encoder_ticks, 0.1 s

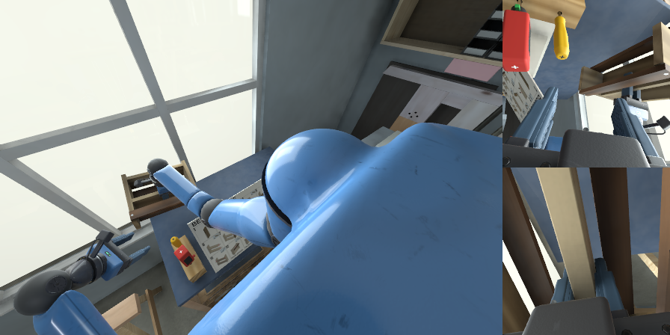R joints 1 38 64 6 -87 112, 706 -206 1046, 24 11 -96, -90 40 -18, 22. L joints -12 13 118 37 -102 117, 505 -6 1171, 23 -64 -73, 96 5 26, 66. Torso joints 835. Base. Head -55 47. Camera 79 -66 1761, 39 -56 -73, -82 -57 0
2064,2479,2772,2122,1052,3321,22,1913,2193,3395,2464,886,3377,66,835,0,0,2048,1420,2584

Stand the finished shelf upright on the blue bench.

2074,2478,2870,2149,1034,3333,0,1913,2190,3400,2464,885,3378,66,836,0,0,2048,1421,2584
